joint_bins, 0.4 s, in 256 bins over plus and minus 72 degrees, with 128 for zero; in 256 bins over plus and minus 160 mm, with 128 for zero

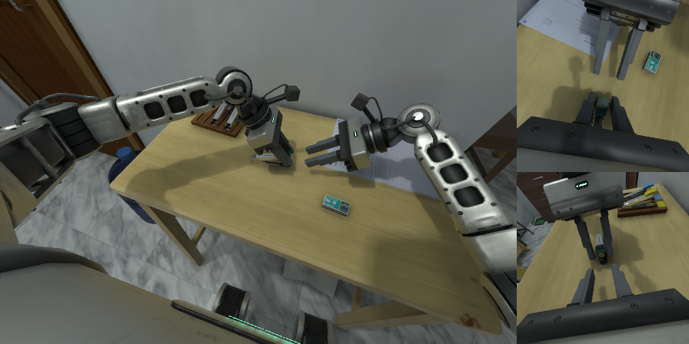R joints 41 19 -38 81 -93 79 -62, 472 4 44, -11 81 -57, 99 13 0, 31. L joints 59 39 -68 98 -94 64 -33, 465 60 35, 7 -57 -82, -99 -13 0, 28. Torso joints 304. Base. Head 18 52. Camera 111 23 420, 58 18 -79, 30 -95 0

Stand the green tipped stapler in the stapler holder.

128 128 128 128 128 128 128 71 128 130 129 129 129 129 128 65 128 128 128 128 128 128
